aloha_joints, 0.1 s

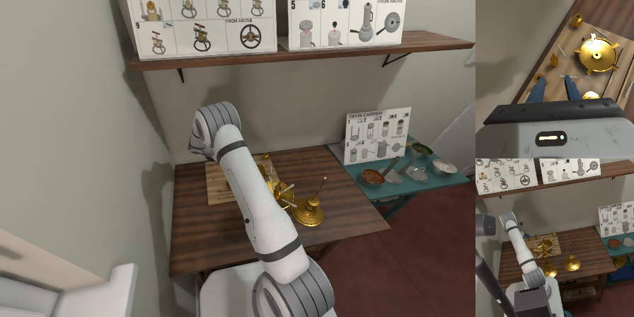R joints -18 55 86 -60 46 121, 718 68 121, 34 -55 -77, -85 -53 1, 39. Torso joints 570. Base. Camera 4 135 823, 69 -14 -71, -19 -98 0
[-0.315, 0.967, 1.493, -1.040, 0.811, 2.117, 0.35, 0.570, 0.000, 0.000, 0.000]

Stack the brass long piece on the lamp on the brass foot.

[-0.339, 1.053, 1.347, -0.985, 0.853, 2.063, 0.35, 0.570, 0.000, 0.000, 0.000]
